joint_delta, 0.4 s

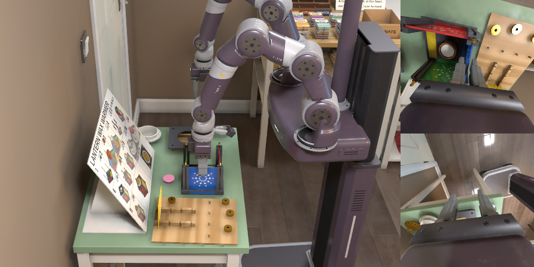R joints 29 25 25 112 0 18 -114, 346 -348 103, 0 0 -100, -100 9 0, 48. L joints -12 21 35 102 0 22 6, 393 119 100, -1 0 -100, 10 100 0, 16. Torso joints 752. Base. Camera 552 1551 1213, -9 -82 -56, -100 9 1

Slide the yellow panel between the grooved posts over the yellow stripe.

R500500500501500500499500 L501487494507500512499500 B500500500
